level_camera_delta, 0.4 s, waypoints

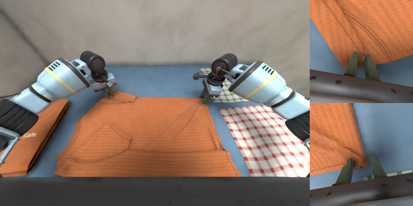R 271 435 374, -2 100 0, 5 0 100, 39. L -259 439 403, -1 100 0, -84 0 -54, 17. Base. Head 0 52. Camera 1255, 0 78 62, 100 0 0

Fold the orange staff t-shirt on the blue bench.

R500500500499499499500 L505501504500500500488 B500500500 E499499
